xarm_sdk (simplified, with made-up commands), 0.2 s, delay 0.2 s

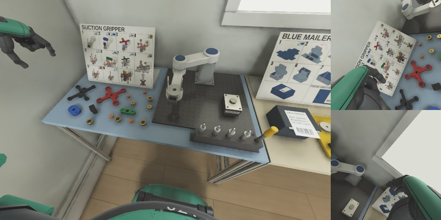R 478 -213 498, 0 0 -100, 100 0 0, 96, tips 15 -12 123, 21 106 124, 4 106 125, -13 107 122, -28 104 102. L 434 510 273, 11 20 -97, -88 47 -1, 47, tips 15 -4 124, 15 -89 125, 6 -44 74, -10 -40 66, -21 -39 59. Base. Head 11 45. Camera 139 16 481, 59 14 -80, 19 -98 -3
right.set_servo_cartesian([477.5, -213.0, 498.3, 179.9, 0.3, 90.0])
right.set_gripper_position(850)
right.move_thumb(14.9, -12.0, 123.1)
right.move_index(21.1, 105.6, 124.2)
right.move_middle(3.9, 106.3, 125.3)
right.move_ring(-12.5, 106.7, 121.6)
right.move_little(-28.1, 104.4, 102.2)
left.set_servo_cartesian([434.2, 509.8, 272.8, -179.6, 13.2, -118.2])
left.set_gripper_position(417)
left.move_thumb(15.3, -4.1, 123.9)
left.move_index(15.1, -88.7, 124.9)
left.move_middle(6.1, -43.6, 74.1)
left.move_ring(-9.7, -40.3, 66.4)
left.move_little(-21.4, -39.1, 59.3)
base.move(0.0, 0.0, 0.0)
head.move(11.1, 44.9)

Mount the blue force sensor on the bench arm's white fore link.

right.set_servo_cartesian([477.8, -212.9, 498.1, 179.9, 0.3, 90.0])
left.set_servo_cartesian([421.7, 541.8, 176.6, -179.7, 14.7, -118.6])
left.move_thumb(15.3, -4.2, 123.9)
left.move_index(15.1, -88.9, 124.9)
left.move_middle(6.1, -43.9, 74.6)
left.move_ring(-9.8, -39.6, 65.8)
left.move_little(-21.2, -39.4, 59.1)
